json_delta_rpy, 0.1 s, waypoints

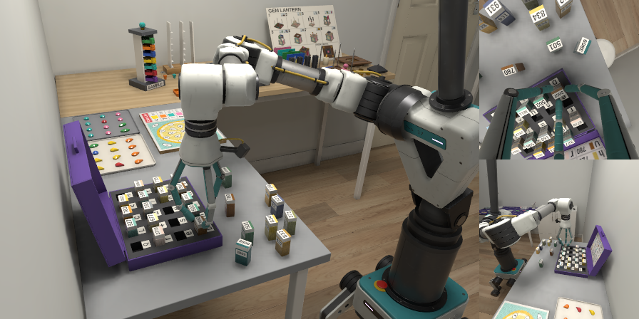R 690 -96 67, 1 -1 -100, 90 44 1, 28, tips 0 -20 200, 17 10 199, -18 10 199. Base. Camera 947 534 594, -42 -76 -49, -88 47 3

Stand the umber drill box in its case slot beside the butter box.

{"arm": {"position": {"x": -69.8, "y": -43.5, "z": 22.3}, "rotation": {"roll": 0.4, "pitch": 0.6, "yaw": -8.8}, "grip": 0.17, "thumb": {"thumb_x": 0.0, "thumb_y": -1.1, "thumb_z": 0.0}, "index": {"index_x": 1.1, "index_y": 0.5, "index_z": 0.4}, "middle": {"middle_x": -0.1, "middle_y": 0.5, "middle_z": 1.0}}, "base": {"forward": 0.1, "left": -0.1, "turn_left": 0.0}}
